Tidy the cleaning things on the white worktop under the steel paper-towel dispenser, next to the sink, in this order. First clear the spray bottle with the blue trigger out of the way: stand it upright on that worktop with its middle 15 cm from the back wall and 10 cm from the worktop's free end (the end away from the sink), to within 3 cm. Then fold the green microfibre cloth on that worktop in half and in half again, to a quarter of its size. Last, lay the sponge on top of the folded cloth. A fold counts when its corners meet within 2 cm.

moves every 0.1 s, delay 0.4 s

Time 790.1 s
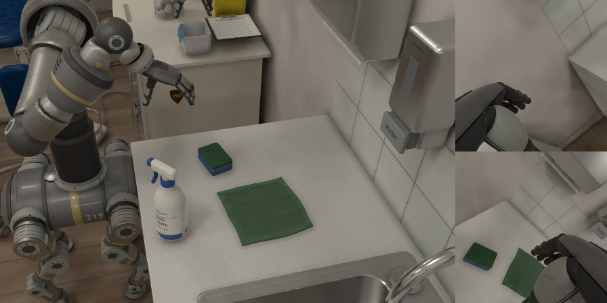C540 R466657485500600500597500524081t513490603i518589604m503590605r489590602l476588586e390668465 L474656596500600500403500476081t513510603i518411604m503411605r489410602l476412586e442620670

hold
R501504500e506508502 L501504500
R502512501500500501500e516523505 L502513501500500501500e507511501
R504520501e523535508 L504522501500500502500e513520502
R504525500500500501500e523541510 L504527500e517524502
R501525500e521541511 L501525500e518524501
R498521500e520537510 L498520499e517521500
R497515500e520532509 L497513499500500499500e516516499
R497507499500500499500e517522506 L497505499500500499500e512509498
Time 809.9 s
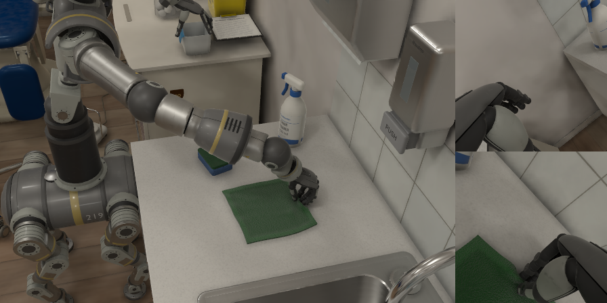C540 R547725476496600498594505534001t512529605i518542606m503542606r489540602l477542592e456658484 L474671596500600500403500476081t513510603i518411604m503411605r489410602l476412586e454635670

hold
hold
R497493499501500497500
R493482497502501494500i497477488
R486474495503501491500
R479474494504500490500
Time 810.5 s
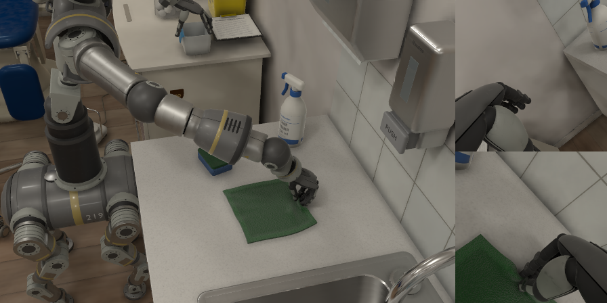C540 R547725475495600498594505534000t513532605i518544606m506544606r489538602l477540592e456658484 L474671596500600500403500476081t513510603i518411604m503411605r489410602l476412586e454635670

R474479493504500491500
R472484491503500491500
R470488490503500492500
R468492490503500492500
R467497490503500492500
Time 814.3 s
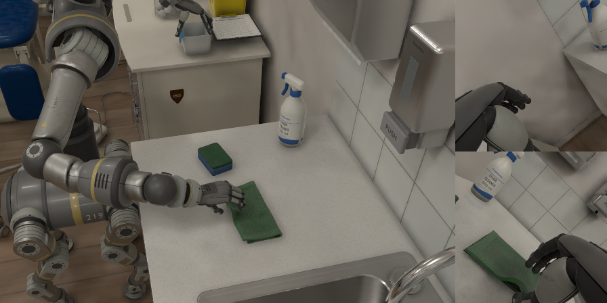C540 R500716460537592513587461530035t513515604i518563605m504563605r489564602l477565592e391688470 L474671596500600500403500476081t513510603i518411604m503411605r489410602l476412586e454635670

R510499494502516505500e507495498
R511501493502517504500e506498499
R510501494502517504500e507498499
R510501494502517504500e509499499
R511501494502518504500e511499499
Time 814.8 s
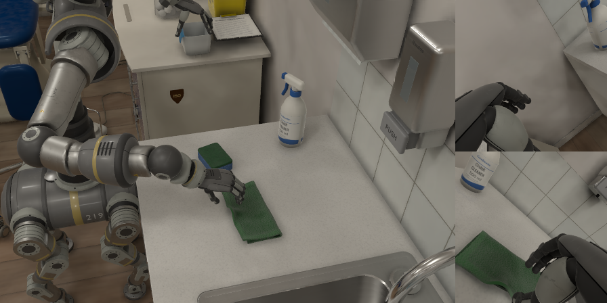C540 R502708457521598506597479510035t513515604i518563605m504563605r489564602l477565592e394678467 L474671596500600500403500476081t513510603i518411604m503411605r489410602l476412586e454635670

R511501494502518504500
R510501494502517504500
R510501493502517504500
R510501493502517504500
R510501494501517504500
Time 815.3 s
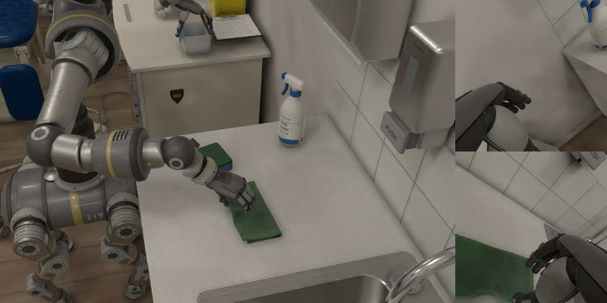C540 R507709454515599504597486480035t513515604i518563605m504563605r489564602l477565592e400676466 L474671596500600500403500476081t513510603i518411604m503411605r489410602l476412586e454635670

R510501494501518504500
R511501494502518504500
R511501494502517504500
R510502494502517504500
R510501494502517504500
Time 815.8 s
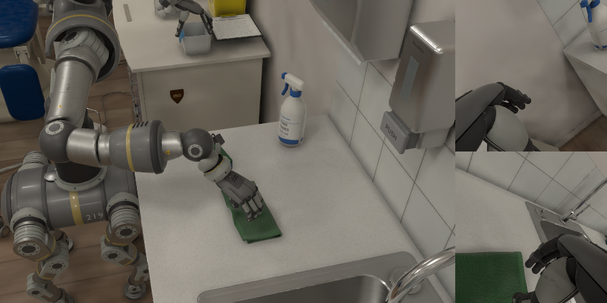C540 R512709450508600503586494449035t513515604i518563605m504563605r489564602l477565592e409672466 L474671596500600500403500476081t513510603i518411604m503411605r489410602l476412586e454635670

R511501493502517504500
R511501493502517504500
R510502494502517504500
R510501494501516504500
R510501494501516504500
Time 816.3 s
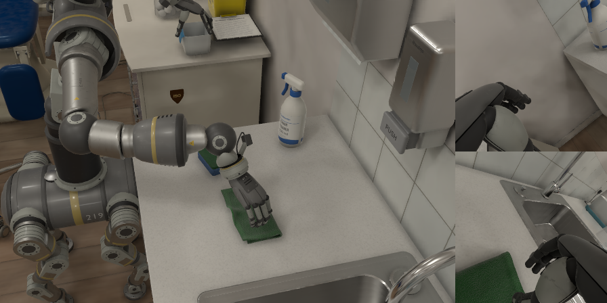C540 R519710446501600506562504422035t513515604i518563605m504563605r489564602l477565592e422666467 L474671596500600500403500476081t513510603i518411604m503411605r489410602l476412586e454635670

R508505495502513503500
R505514496501509502500
R503520497500506501500
R501521499
R500516500
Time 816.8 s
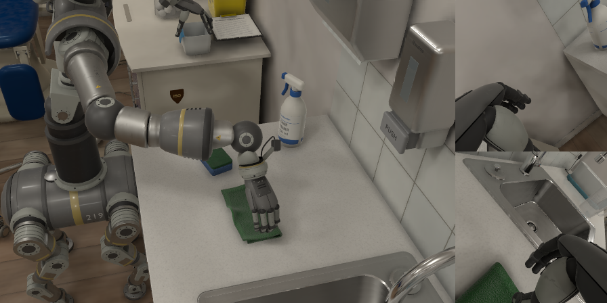C540 R523712443497600509538510408035t513515604i518563605m504563605r489564602l477565592e436660472 L474671596500600500403500476081t513510603i518411604m503411605r489410602l476412586e454635670

hold
hold
hold
R500504500
R500509500
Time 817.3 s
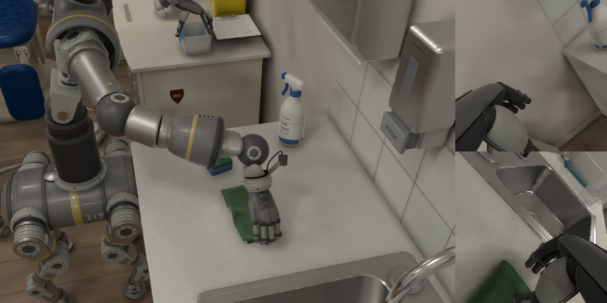C540 R524720443496600509533510406035t513515604i518563605m504563605r489564602l477565592e440660473 L474671596500600500403500476081t513510603i518411604m503411605r489410602l476412586e454635670

R500511500e504496502
R500510500
R501505501
R500504500
hold
